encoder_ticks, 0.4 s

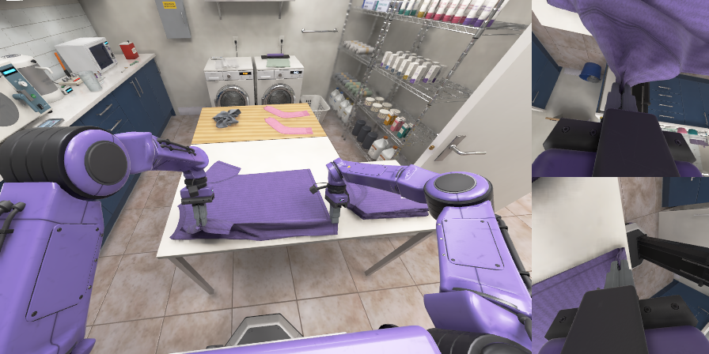R joints 96 40 49 72 89 103 -102, 473 -319 878, -51 0 -86, -86 -1 51, 4. L joints 126 -4 6 82 30 -94 36, 452 184 979, -58 0 -82, 1 -100 0, 6. Torso joints 810. Base. Camera 130 -7 1526, 68 -6 -73, -9 -100 0
3143,2500,2605,2867,3057,3219,892,4,3478,2004,2116,2979,2391,976,2452,6,810,0,0,2048

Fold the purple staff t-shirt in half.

3189,2588,2612,3011,3019,3135,995,1,3628,1994,2118,3228,2316,1230,2345,7,810,0,0,2048
